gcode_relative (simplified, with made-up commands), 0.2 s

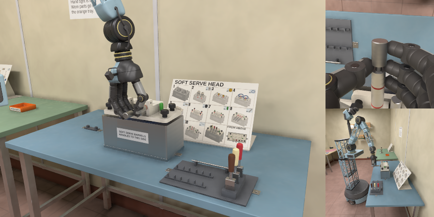R 549 -129 230, 4 -11 -99, -29 95 -12, 13, tips 0 -20 175, 30 17 178, 0 16 177, -30 18 178. Base. Camera 7 -876 486, 66 71 -26, 73 -68 -3

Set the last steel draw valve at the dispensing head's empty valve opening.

G91 G1 X-14.2 Y42.6 Z10.5 A0.7 B0.0 C0.0 S0.6
